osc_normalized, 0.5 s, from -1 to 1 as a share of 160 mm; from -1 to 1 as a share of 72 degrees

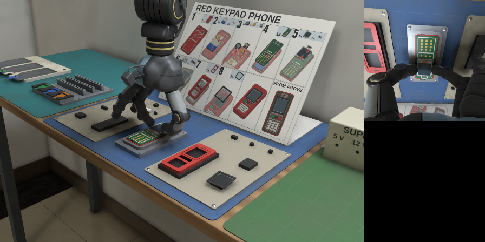R 682 -216 28, -1 2 -100, 33 94 1, 29, tips 0 -27 157, 30 115 164, 0 25 161, -30 116 164. Camera -11 -569 398, 84 36 -41, 40 -92 3

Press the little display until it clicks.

[0.000, -0.001, 0.081, 0.000, 0.000, 0.000, 0.55, 0.000, -0.010, 0.000, 0.000, 0.042, -0.029, 0.000, 0.008, 0.002, 0.000, 0.036, -0.028]
